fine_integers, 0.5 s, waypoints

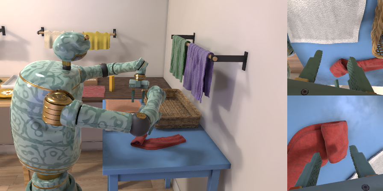R 478 23 86, -23 15 -96, -86 42 27, 53. L 472 251 161, -10 -33 -94, 95 -31 0, 47. Base. Camera 261 -1232 715, 15 93 -33, 99 -15 4
47807,2253,8610,15837,-25527,-3813,5287,47179,25131,16093,23527,17033,-4140,4712,0,0,0

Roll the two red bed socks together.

46856,2928,9208,18004,-26089,187,5987,47194,25182,16054,23525,17033,-4137,4712,-10,70,6
